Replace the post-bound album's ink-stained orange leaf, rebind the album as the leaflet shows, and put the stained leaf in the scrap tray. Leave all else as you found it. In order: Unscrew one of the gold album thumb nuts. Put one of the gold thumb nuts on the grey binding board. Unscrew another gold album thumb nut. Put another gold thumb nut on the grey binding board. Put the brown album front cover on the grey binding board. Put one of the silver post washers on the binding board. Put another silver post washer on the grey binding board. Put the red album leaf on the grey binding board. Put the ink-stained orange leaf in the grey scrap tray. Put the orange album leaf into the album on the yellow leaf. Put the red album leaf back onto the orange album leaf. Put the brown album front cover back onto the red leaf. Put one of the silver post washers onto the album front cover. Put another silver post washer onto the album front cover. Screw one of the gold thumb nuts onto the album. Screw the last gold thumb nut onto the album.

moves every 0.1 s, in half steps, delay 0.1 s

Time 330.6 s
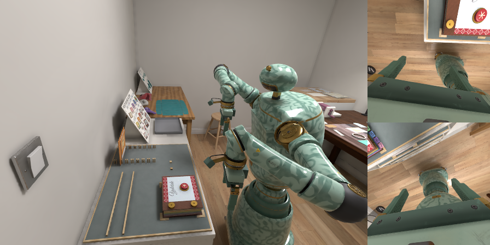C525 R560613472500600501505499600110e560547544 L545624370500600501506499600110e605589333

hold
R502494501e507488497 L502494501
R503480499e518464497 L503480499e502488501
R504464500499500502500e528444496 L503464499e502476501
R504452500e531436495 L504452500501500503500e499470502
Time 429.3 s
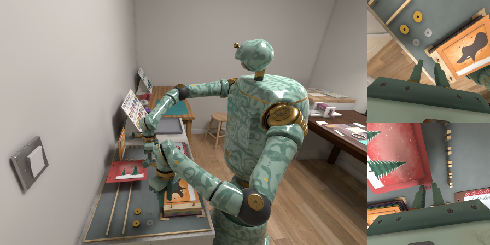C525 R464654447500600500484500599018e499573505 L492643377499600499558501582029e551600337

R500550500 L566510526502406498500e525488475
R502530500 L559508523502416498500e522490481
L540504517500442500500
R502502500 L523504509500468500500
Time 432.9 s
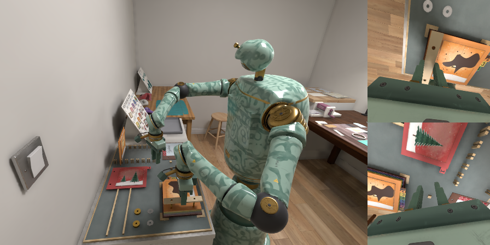C525 R475645437500600500430500572030e499570504 L507647383500600500486500599023e558598331

R560502449500404500500 L510486463
R561502451500408500500 L516482446e537484473
R553502457500416500500 L517480440
R537500469500442500500 L512484452
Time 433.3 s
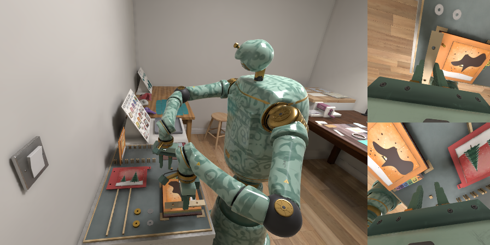C525 R488645427500600500400500508030e501574497 L509643373500600500486500599023e563595327

R518500486500470500500 L507490473
R509500495500488500500 L503496490498500500500
hold
hold
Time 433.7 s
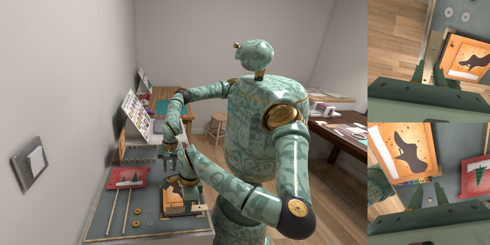C525 R492646424500600500401500486030e502576494 L510642368500600500486500599023e568591323

hold
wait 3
R500514500
R500530500
R500544500
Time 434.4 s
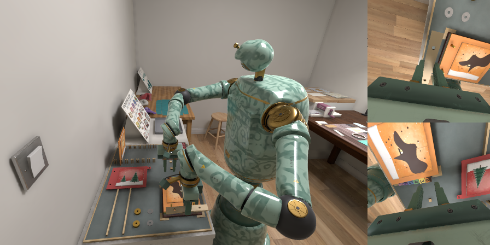C525 R492647424500600500401500486030e502577494 L510642368500600500486500599023e568592323

R500548500498500500500
R502538500
R502522500
R502510500500500500500
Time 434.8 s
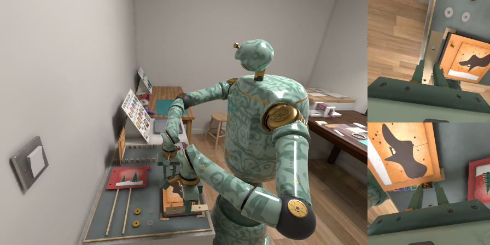C525 R492656423500600499401500486030e503583493 L510642368500600500486500599023e568592323

hold
hold
R500498500500500500470
hold
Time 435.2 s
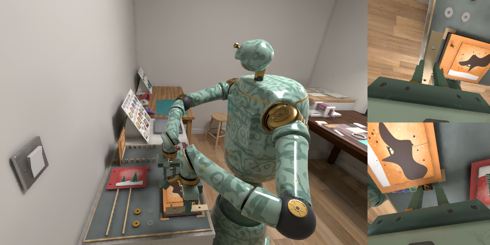C525 R492658423500600499401500486030e504584493 L510642368500600500486500599023e568592323

hold
hold
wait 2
R500486502
R500470500
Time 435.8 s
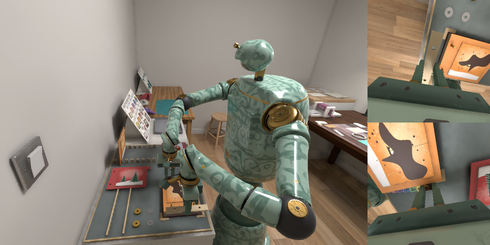C525 R492658423501600500401501486018e504584493 L510642368500600500486500599023e568592323

R502450500
R502438500
R502448502
R502470504500502498500
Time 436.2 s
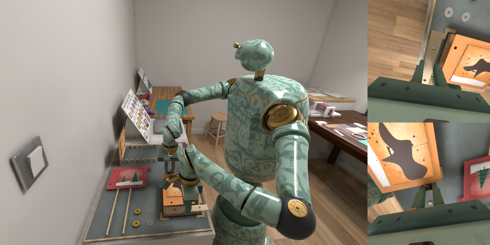C525 R492648423500600499401500486018e502578494 L510642368500600500486500599023e568592323

R504488518500512500500e494482519
R509500541500526500500e491482539
R517506579500548500500
R525510612500568498500
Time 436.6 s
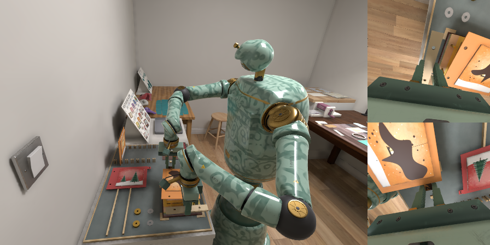C525 R493644428500600500400500496018e500573499 L510642368500600500486500599023e568591323

R529510629500578498500
R532512633500582498500
R532512635500582498500
R532512635502582498500
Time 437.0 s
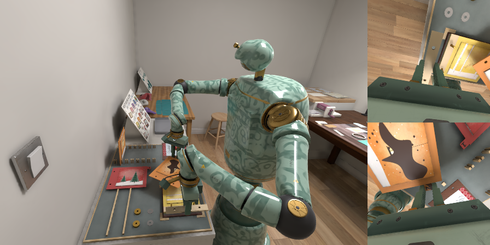C525 R498647454499600499414500551018e500569524 L510642368500600500486500599023e568591323

R530512635502584498500
R530512635502584498500
R526512638500584498500
R518514639500586500500
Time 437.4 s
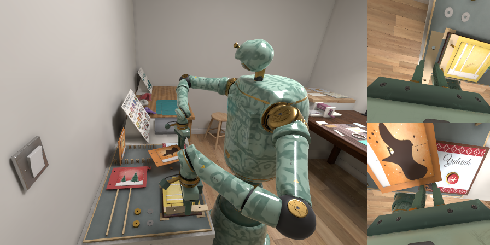C525 R505649484500600500461500592018e509566551 L510642368500600500486500599023e568591323

R500514637502590500500
R480514637502592498500
R464514635500592500500
R457514634500590502500
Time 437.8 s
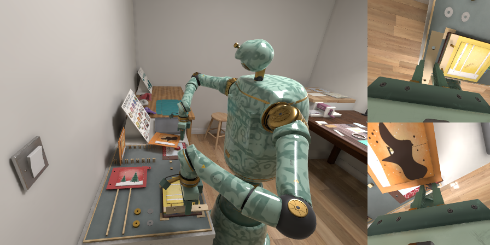C525 R505652513500600499527501596018e529567575 L510642368500600500486500599023e568591323

R455514634502592500500
R455514634502592500500
R459512628502586502500
R462510617502578502500
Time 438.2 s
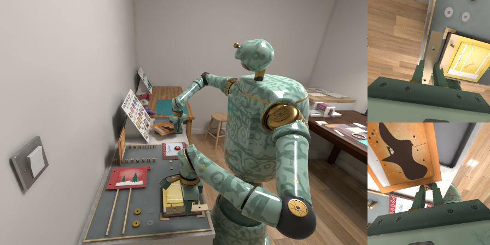C525 R495656542501600499583500556018e545568584 L510642368500600500486500599023e568591323

R472508584502556502500
R484504548502532502500
R494500521502514502500
R499498506
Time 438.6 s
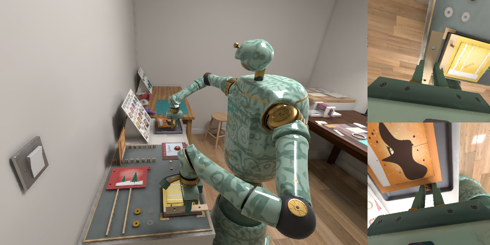C525 R489658560500600500599500516018e548568585 L510642368500600500486500599023e568591323

hold
R500500500500500500500
hold
hold
hold
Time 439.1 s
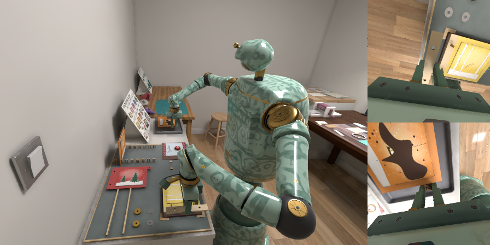C525 R489658561500600500599500514018e548568585 L510642368500600500486500599023e568591323

R500502500
R500508500
R500510500
R500510500
R502510502
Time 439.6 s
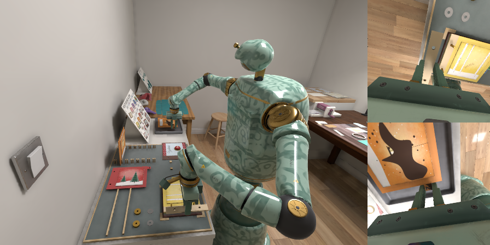C525 R489659561500600500599500514018e547569585 L510642368500600500486500599023e568591323

R502510502
R500510500
R500510500
R500510500
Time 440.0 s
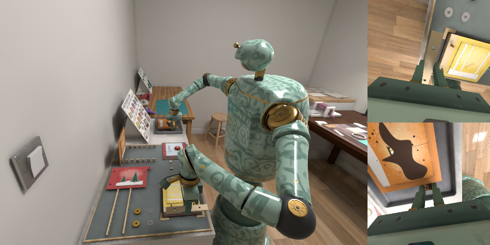C525 R489662561500600500599500514018e547569584 L510642368500600500486500599023e568591323

R500510500
R502510500
R502510500e492496497
R500510500
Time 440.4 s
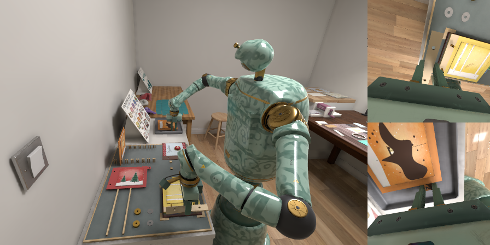C525 R489664561500600500599500514018e545570584 L510642368500600500486500599023e568591323

R498508500
hold
R502498500
hold
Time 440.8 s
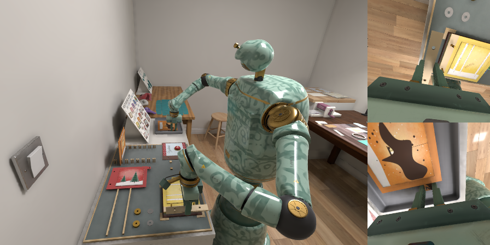C525 R488666561500600500599500514018e544569583 L510642368500600500486500599023e568592323

hold
hold
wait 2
R500500500500500500514
R500500500500500500512
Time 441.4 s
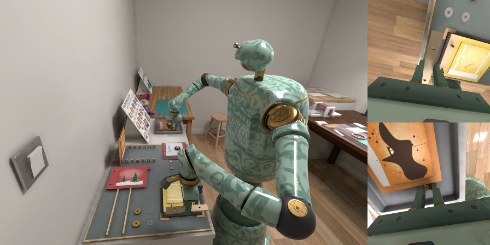C525 R489666561500600500599500514018e544569584 L510642368500600500486500599023e568592323

hold
hold
R500496502
R500486502
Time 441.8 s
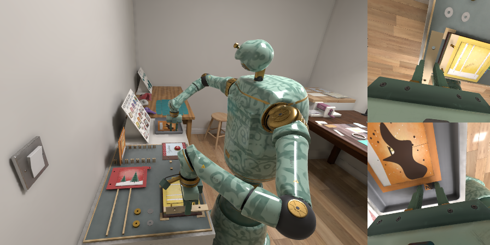C525 R489666561500600500599500514030e544569583 L510642368500600500486500599023e568592323

R500472500
R502448498
R499430494500494502500
R492436485499476512500
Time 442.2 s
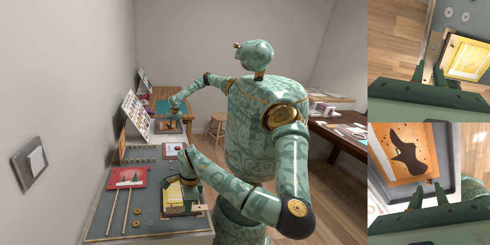C525 R489657561499600500599501515030e547568585 L510642368500600500486500599023e568592323

R483454474501456522500
R475472461506434534500
R468482449511418541500
R465484446517414544500
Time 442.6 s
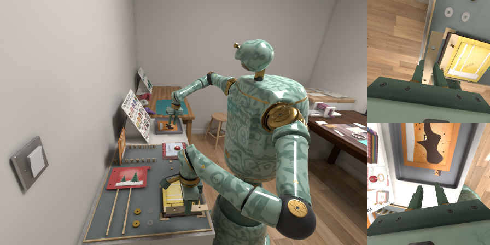C525 R484648554480598498583518552030e554567587 L510642368500600500486500599023e568592323

R465484446524414548500
R467484445532418549500
R467482443538422550500
R467480443544426551500
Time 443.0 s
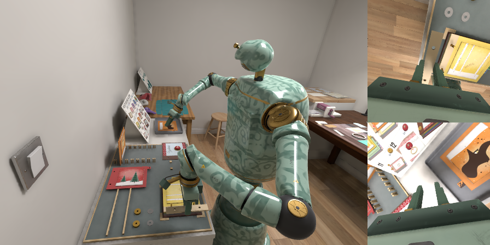C525 R476645542449586494527522594030e556568588 L510642368500600500486500599023e568592323

R467480445551428552500
R469480445557434554500e464504488
R469480445563440553500e454506483
R469478443567448555500e451522480
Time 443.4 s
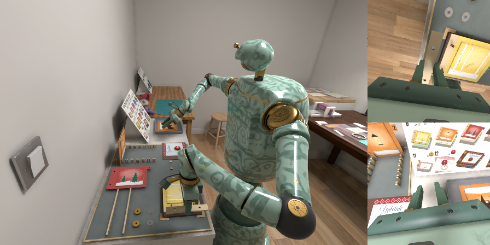C525 R469641530423563490473482595030e551570586 L510642368500600500486500599023e568592323

R473480445571454554500
R473478445573460556500
R471478445577468555500
R469478445579476555500
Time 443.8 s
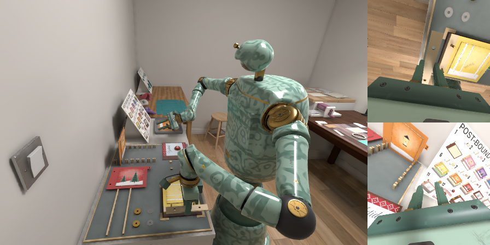C525 R463636518406532487466425557030e539575580 L510642368500600500486500599023e568592323

R466480448577484553500e433532443
R452486451564492545500e432526438
R434492455544496533500e440522437
R424502467524498515500e451514443
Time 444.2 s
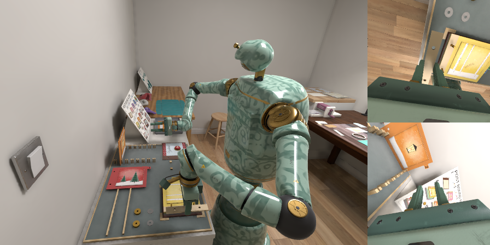C525 R453633506401503486496400507030e525582568 L510642368500600500486500599023e568592323

R421508477509500505500e460506450
R421510481500502500500e464504452
R430508484
R453506492
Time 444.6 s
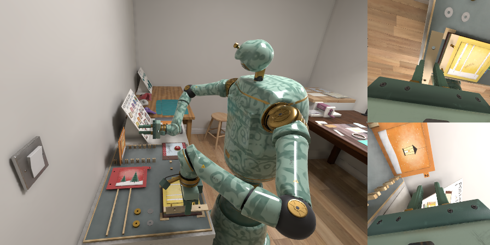C525 R436634500401498486502400499030e515584556 L510642368500600500486500599023e568592323

R475502497
R492500501
hold
R500500502
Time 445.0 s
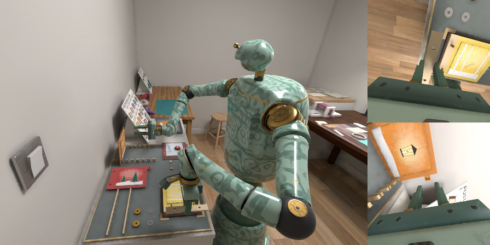C525 R431635499401499486501400500030e512585552 L510642368500600500486500599023e568592323

hold
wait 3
R492500499
R481500496
R463500492
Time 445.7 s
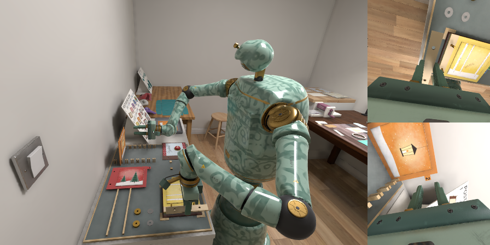C525 R430635499401500486501400500030e512585552 L510642368500600500486500599023e568592323

R448500490500498500500e480498464
R450500490
R461500493
R473500495
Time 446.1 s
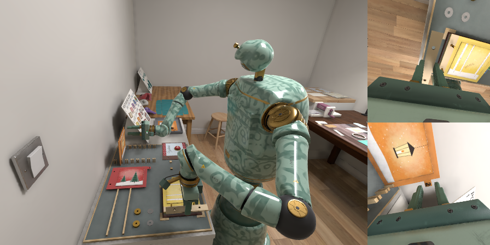C525 R420635497401499485501400500030e509585545 L510642368500600500486500599023e568592323

R484498498
hold
R498498500498500500500
R500500500498500500470
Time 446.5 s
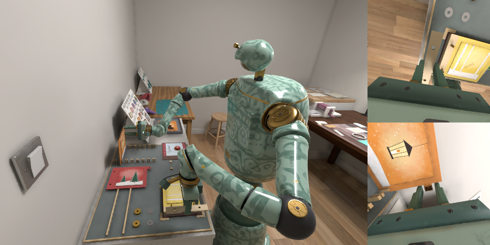C525 R416635497401499485501400500030e508586542 L510642368500600500486500599023e568592323

hold
hold
hold
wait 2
R502486500
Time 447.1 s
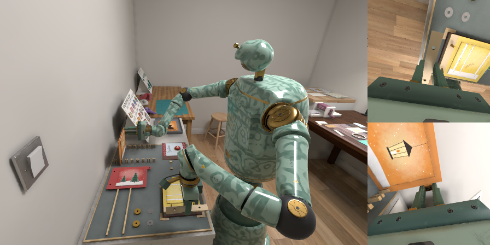C525 R415635497401499485501400501018e508586542 L510642368500600500486500599023e568592323

R502472500
R502452500
R504440498500500498500e498454520
R512456486500500486500
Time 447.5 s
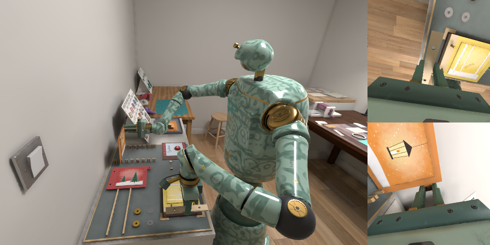C525 R416630497401499486501400501018e508583545 L510642368500600500486500599023e568592323

R525482473503502471500
R547502452506502449500e502456514
R565514434510500428500e496446502
R576516425509498422500e485426474
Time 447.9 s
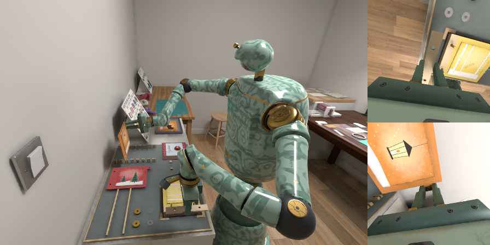C525 R421625491403522487478403498018e508572548 L510642368500600500486500599023e568592323

R581516422509500420500
R584516424511502420500e478424430
R591518419511502420500e477466424
R598518412509502422500e479496424
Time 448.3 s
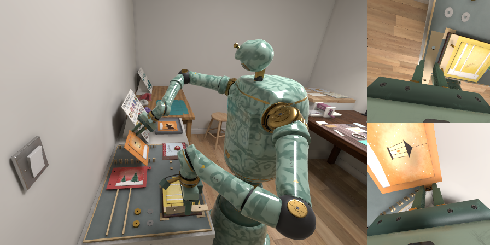C525 R439629475432573491428431490018e504556539 L510642368500600500486500599023e568592323

R602524407507500437500
R598532406505500455500
R594536406502500468500
R590538411501500476500
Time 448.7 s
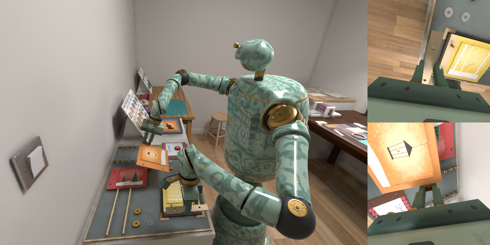C525 R460634455472596497405472487018e500556521 L510642368500600500486500599023e568592323

R586538413501500478500
R587538415503500477500
R583534418502500480500
R576530425500500484500
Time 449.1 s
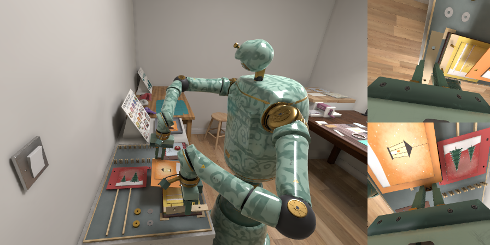C525 R480643436490599499401490487018e499562503 L510642368500600500486500599023e568592323

R554522447501500488500
R529512472499500492500e506508469
R511504491
hold
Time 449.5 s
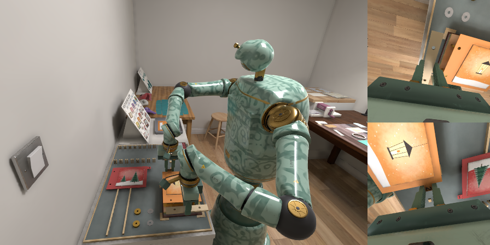C525 R492648424499600500401500487018e502566491 L510642368500600500486500599023e568592323

R502498500500500500500
hold
hold
hold
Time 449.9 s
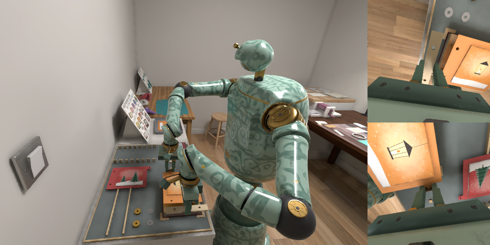C525 R492648424500600500401500487018e502566491 L510642368500600500486500599023e568592323

hold
R502504500500500498500
R502510500500500496500
R502514498
R500514498498498498500
